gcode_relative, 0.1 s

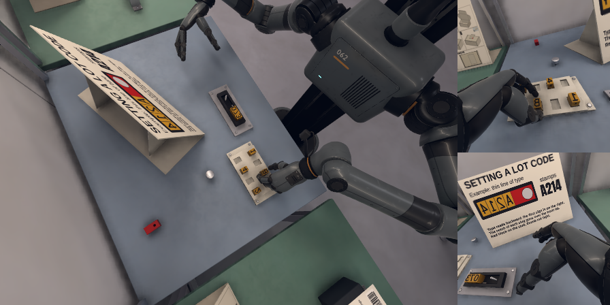R 374 -411 118, 22 70 -68, 88 -44 -16, 96, tips 17 -13 122, 29 106 123, 6 107 125, -18 107 121. L 477 31 36, -3 -37 -93, -100 -2 4, 17, tips 17 -23 124, 26 -70 125, 6 -44 75, -13 -40 67. Base. Camera 713 -14 715, -27 -13 -95, -72 69 11

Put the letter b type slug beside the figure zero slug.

T2 G91 G1 X0.2 Y0.4 Z-0.6 A0.0 B0.0 C0.0 S1.4
T2 M100 (thumb) 0.0 -3.4 0.0
T2 M100 (index) -0.5 3.4 0.0
